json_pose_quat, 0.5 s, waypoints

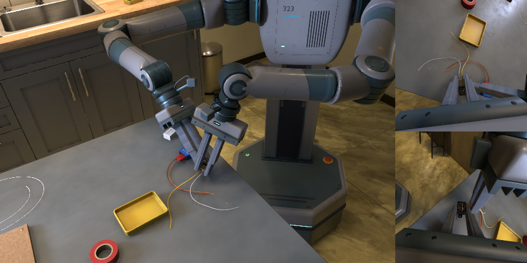R 605 -279 39, 40 50 -77, 92 -28 29, 27. L 650 -265 44, 17 -32 -93, -31 -91 26, 19. Camera 1310 -102 679, -77 -20 -60, -19 98 -8
{"right": {"position": [0.605, -0.279, 0.039], "rotation": [0.075, -0.729, -0.594, -0.333], "gripper": 0.027}, "left": {"position": [0.650, -0.265, 0.044], "rotation": [0.149, 0.973, -0.143, 0.108], "gripper": 0.019}}

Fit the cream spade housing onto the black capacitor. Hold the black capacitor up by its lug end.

{"right": {"position": [0.613, -0.283, 0.043], "rotation": [0.060, -0.733, -0.582, -0.347], "gripper": 0.000}, "left": {"position": [0.639, -0.268, 0.042], "rotation": [0.143, 0.962, -0.210, 0.103], "gripper": 0.000}}
